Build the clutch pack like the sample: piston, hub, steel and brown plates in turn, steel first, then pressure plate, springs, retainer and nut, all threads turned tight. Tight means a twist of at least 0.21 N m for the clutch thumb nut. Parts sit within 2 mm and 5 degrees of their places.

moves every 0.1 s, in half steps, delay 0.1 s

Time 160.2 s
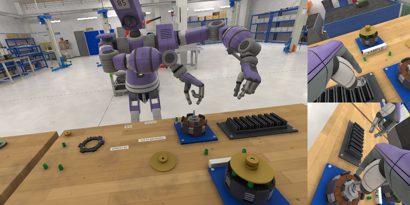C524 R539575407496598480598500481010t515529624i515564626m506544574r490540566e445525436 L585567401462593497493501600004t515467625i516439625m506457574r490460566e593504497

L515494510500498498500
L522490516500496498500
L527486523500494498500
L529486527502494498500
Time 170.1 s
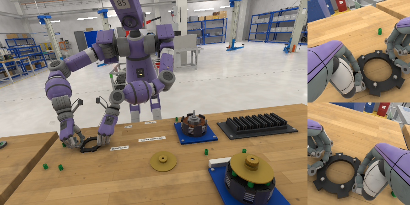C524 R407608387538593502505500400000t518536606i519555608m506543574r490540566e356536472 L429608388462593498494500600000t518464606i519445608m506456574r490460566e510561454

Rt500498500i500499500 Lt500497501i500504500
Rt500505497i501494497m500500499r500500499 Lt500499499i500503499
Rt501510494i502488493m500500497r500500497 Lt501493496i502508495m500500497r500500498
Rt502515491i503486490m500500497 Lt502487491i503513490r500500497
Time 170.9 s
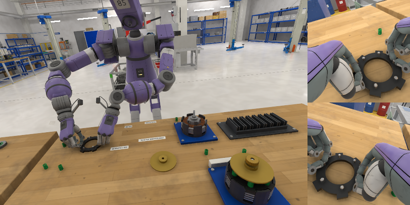C524 R407609387538593502505500400000t517537606i519554607m506543569r490540561e356536472 L429608388462593498494500600000t518463606i519447608m506456570r490460562e510561454

Lm500500497r500500497
Rm500500497r500501497
Lm500500497r500499497
R500498498m500500497r500501498 L498500500
R500494498 L498494500m500500497e503490492
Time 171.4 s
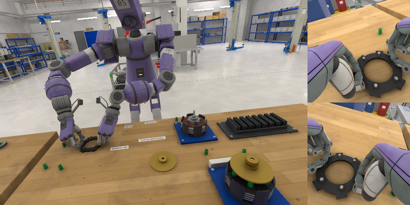C524 R407609387538593502505500400000t518537606i519553607m506543565r490541557e356536472 L429608388462593498494500600000t518463606i519447608m506456566r490459558e510561454

R500488498t502514491i503487491m500501498r500501499 L498490498m500499498r500499499e507482487
R502480500t501510494i502491494r500501499 L500480498t501488492i502512492m500499498e507482489
R504464500t501507496i502493496m500501499r500501499 L502464502t502487492i503513491r500499499e507490493
R510448501t501509495i502491495r500501499 L508448503t502485491i503514490r500499499
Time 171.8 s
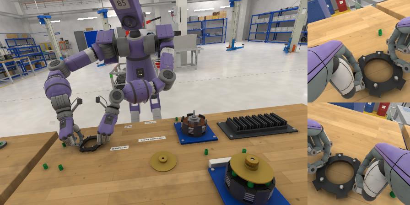C524 R407606387537593502505500400000t518537606i519553608m506544563r490542556e356534473 L429606387463593498494500600000t518463606i519447608m506455563r490458556e512558452

R537444504t502511494i502489493 L537444504t502484490i503516489
R567448507t502513492i501488491 L565448505
R589460509t503514491i501486490 L587460507
R595468508t503513492i503488492 L593468508e591494508
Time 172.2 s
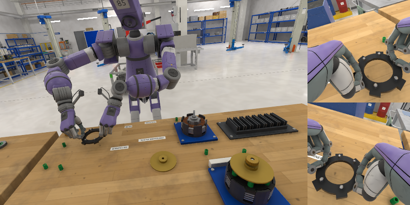C524 R416595388537593502505500400000t517537606i519553608m506545562r490543555e356533471 L438595388463593498494500600000t517463606i519447609m506455563r490457556e524557451

R596476510t503514491i503487491 L594476510e590492513
R596476510t503516490i503485490 L596476510e588490519
R598480510 L596478510e587490523
R596480510t504517489i504484489 L596478510e583486525
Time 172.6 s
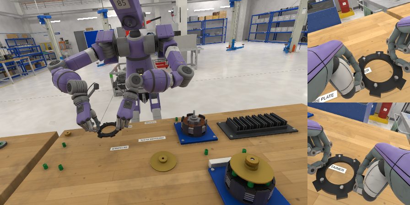C524 R435590389537593502505500400000t517537606i519553608m506545562r490543555e362536463 L457590390462593498494500600000t517463606i519447609m506455563r490457556e542555454

R596480510 L594478510e580484530
R596476510 L594476510e578482534
R596478510 L594478510e574480536
R594480510500498500500 L594478510e572478539
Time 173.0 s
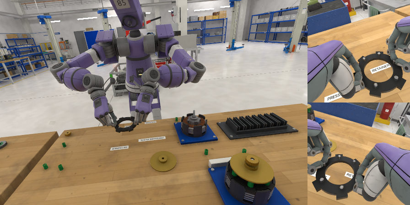C524 R455586391537593502505500400000t517537606i519553608m506545562r490543555e372539454 L477586392462593498494500600000t517463606i519447609m506455563r490457556e558552460

R595478508 L593476508e569474541
R593480508 L593478508500500500500e565472543
R596478510 L593478508e561470546
R596480510 L596478510e560468550
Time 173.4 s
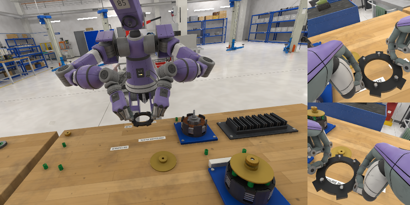C524 R474582392537593502506500400000t517537606i519553608m506545562r490543555e386540445 L496582393462593498494500600000t517463606i519447609m506455563r490457556e571546469

R598478510 L596478510
R596480510 L594476510
R596478510e585490471 L594478510
R596478510 L594478510
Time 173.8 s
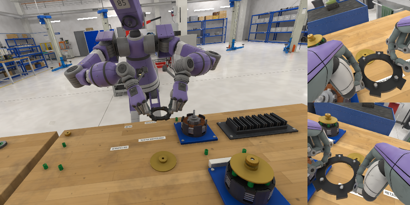C524 R493578394537593503506500400000t517537606i519553608m506545562r490543555e403540438 L515577395462593498494500600000t517463606i519447609m506455563r490457556e582540479

R596478510 L596478510500498500500
R594480510 L594478510
R594484510 L591484508
R587492509e586486499 L585492509
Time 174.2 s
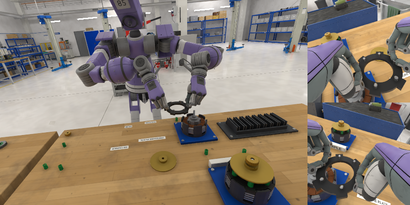C524 R513573395537593503506500400000t517537606i519553608m506545562r490543555e421539435 L535573396462593497493500600000t517463606i519447609m506455563r490457556e589534489

R571508507 L569508507
R553524506498498500500 L551524505
R527544505 L526544503
R510550501 L510552501
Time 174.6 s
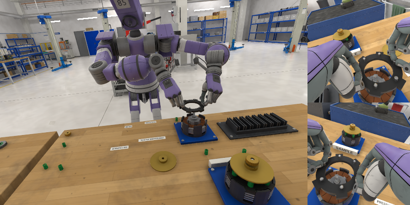C524 R526576397537593503507500400000t517537606i519553608m506545562r490543555e432539437 L548576397462593497493500600000t517463606i519447609m506455563r490457556e591532494

R502554500t504516490i503486490 L500554502
R500546500t504517490i503485490 L498546500500500500500t503484490i503516487
R500526500t504518489i504484489 L498528500
hold
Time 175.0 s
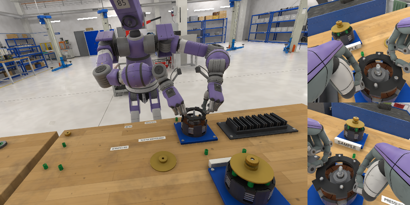C524 R527586397537593502507500400000t517537607i519553608m506545562r490543555e433544438 L549586397462593498493500600000t517463606i519447609m506455563r490457556e590536494

R500500500
hold
L498500500
R500506500496498500500 L498506502496498498500
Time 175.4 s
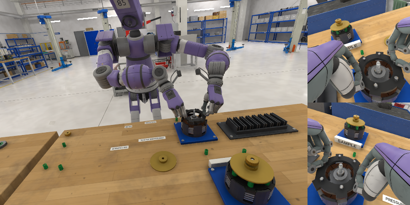C524 R527587397537593502507500400000t517537607i519553609m506545562r490543555e433544438 L549587397462593498493500600000t517463606i519447609m506455563r490457555e590536494

R498512500492496499500e494502499 L496512504492496499500
R498516500 L496516504492496499500
R498512500496498498500 L496514502e502498504
R500514500 L498514500
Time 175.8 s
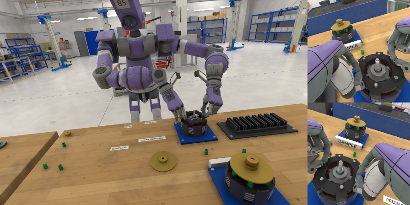C524 R526589396538593499509496400000t517537607i519553609m506545562r490543555e432545439 L548589398463593493491504600000t517463606i519447609m506455563r490457556e590536496

R500514502 L498512500498500500500
R502512500 L500514500
R502512502 L500514500
R500508500 L498508500
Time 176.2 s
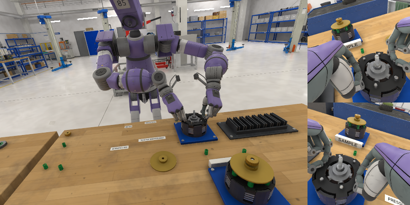C524 R526592396538593499509495401000t517537607i519553609m506545562r490543555e432547439 L549592398463592492491505599000t517463606i519447609m506455563r490457556e590537495

hold
R500500500
hold
Rt504514492i503488492 L498502500t502488493i502513490
Rt501505498i501495498 Lt501496498i501505497
Rt500499500i500501500 Lt500501500i500499500
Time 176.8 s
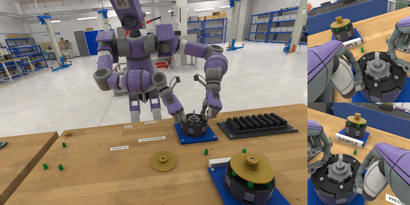C524 R526593396538593499509495401000t517537607i519553609m506545562r490543555e432547439 L548593398463592491491506599000t517463606i520447609m506455563r490457556e590537495

Rt500498500
Rt500497500i500502500 Lt500502500i499498500
Rt500497500i499503500 Lt500503500i499497500
Rt500495500i499507499m500500502r500499502 Lt500507501i499492500m500500502r500501502
Rt501495500i499508499m500499506r500499505 Lt500509501i499492499m500501506r500501505
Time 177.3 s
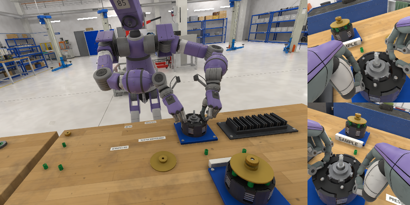C524 R526593396538593499510495401003t517533607i518558609m506545563r490543556e432547439 L548593398463592492491505599002t517466606i518442609m506455563r490457556e590537495

Rt501498500m500498507r500499506 Lt500509501m500502507r500501506
R500502500i500502500m500499507r500499505 Lm500501507r500501506
R500498500m500500506r500499505 L502498502t500504501i499500500m500500505r500501505
R500480500r500499504 L502480502i500501500m500499504r500501504
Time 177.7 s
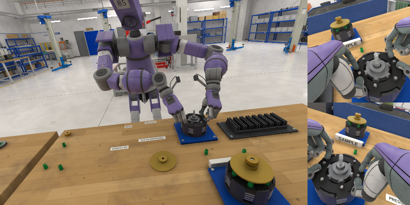C524 R526593396538593499509495401007t518531607i518563608m506543572r490541563e432547439 L548593398463592492491505599012t518474606i518437608m506457572r490459563e590537495

R500458500r500499503 L502456500t500501501m500500502
R496434498e495466487 L512432499t500497500m500500502
R488422497498500500500m500500501e488458483 L528422501502500500500t500494500
R467432495e468466483 L557430504t500495499
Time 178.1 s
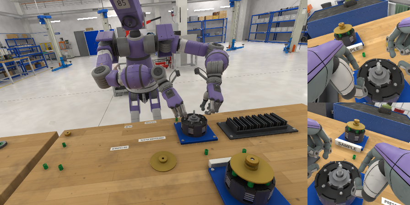C524 R525581396538593498509494401007t518531607i518563608m506543574r490540566e430541437 L551581398463593492491505599010t518472607i518437608m506457574r490460566e592532497

R447454492e450478487 L579446508504502500500
R445474490 L594460510504502502500
R455486491 L599464508504502502500
R476498497 L597476508
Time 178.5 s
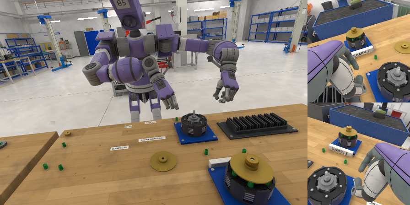C524 R515574395538593498509494401007t518531607i518563608m506543574r490540566e421539436 L569571400462593495492502600007t518469606i518437608m506457574r490460566e593527500

L591478508504502500500
L573484508
R500500500 L551488505
L526494501
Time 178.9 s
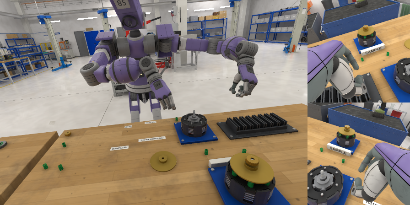C524 R514574395538593498509494401007t518531607i518563608m506543574r490540566e419539436 L584568401462593497493500600007t518469606i518437608m506457574r490460566e594526500

hold
hold
hold
Rt500499501i499501502
Rt500493509i498509511
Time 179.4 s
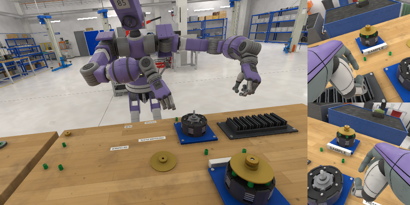C524 R514574395538593498509494401007t518531607i518563609m506543574r490540566e419539436 L585567401463593497493501600007t518469606i518437608m506457574r490460566e593526500

Rt501480517i497525517
Rt499466516i497534513
Rt498467507i500528504
Rt497478499i501517498
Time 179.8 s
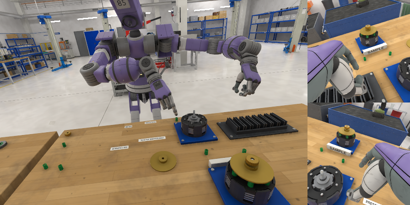C524 R514574395538593498509494401058t517498626i514599626m506543574r490540566e419539436 L585567401463593497493500600007t518469606i518437608m506457574r490460566e593526500

Rt498489497
Rt499495499
hold
hold
hold
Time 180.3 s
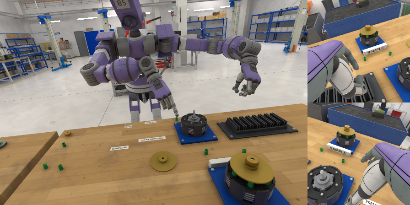C524 R514574395538593498509494401072t515488623i515606624m506543574r490540566e419539436 L585567401463593497493500600007t518469606i518437608m506457574r490460566e593526500

R476498505
R450494507502500500500
R421492510502498500500
R407492514502496502500e407492512
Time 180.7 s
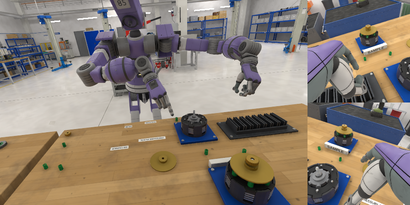C524 R506573396538593499510495401072t515488623i515606624m506543574r490540566e411539437 L585567401463593497493501600007t518469606i518437608m506457574r490460566e593526500

R393490517504496502500e395486519
R391488518e392484528
R387488518504498500500e391484538
R389490520504496502500
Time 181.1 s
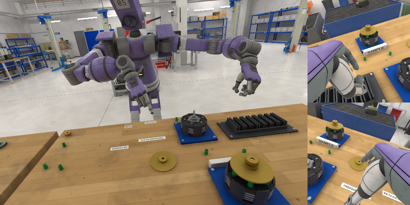C524 R483571400538593501512496401072t515488623i515606624m506543574r490540566e389536442 L585567401462593497493501600007t518469606i518437608m506457574r490460566e593526500

R391488518504496502500
R391488518504496502500
R395490517
R401490515502496500500e418470565
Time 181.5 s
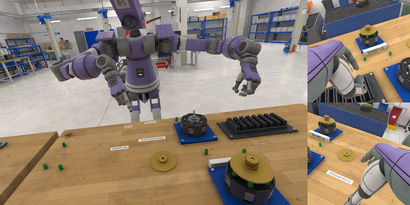C524 R462569404537593504514499401072t515488623i515606624m506543574r490540566e370533454 L585568401462593497493501600007t518469606i518437608m506457574r490460566e593526500

R421492512
R443492510502498500500
R470496505
R490500501
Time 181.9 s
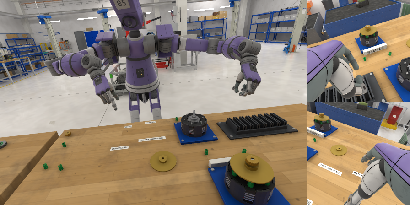C524 R449567407537593505515499401072t515488623i515606624m506543574r490540566e360528464 L585567401463593497493501600007t518469606i518437608m506457574r490460566e594526500

hold
hold
B500501501
B503505506
B509512517
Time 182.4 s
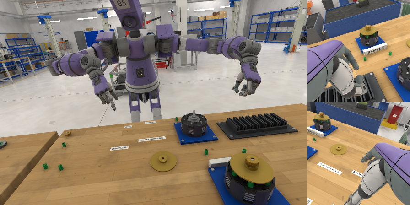C524 R450567407537593506516500401072t515488623i515606624m506543574r490540566e361529463 L586567401463593497492501600007t518469606i518437608m506457574r490460566e594526500

B516521529
B520528538
B522532542
B521530540
